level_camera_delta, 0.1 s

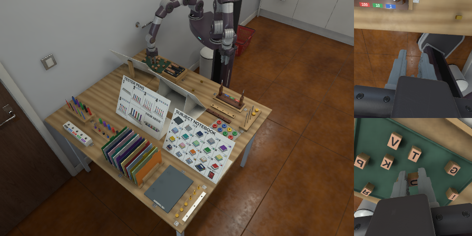R -246 1371 1769, 0 100 -1, -99 0 -10, 19. L 306 1151 1466, 1 100 0, -70 1 72, 23. Base. Camera 1420, -2 77 64, 100 3 0

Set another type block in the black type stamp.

R507471496500497500494 L500500500 B500500500
